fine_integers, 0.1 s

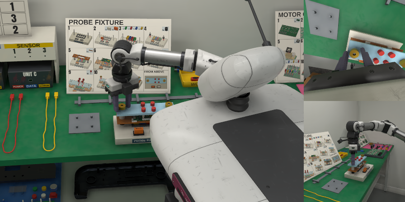R 724 100 111, -1 0 -100, 21 -98 -1, 39. Camera -642 568 1205, 74 -32 -60, -37 -93 3
72418,10008,11060,-31194,-3238,99,3856

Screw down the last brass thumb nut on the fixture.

72418,10010,11060,-30481,-7417,110,3856
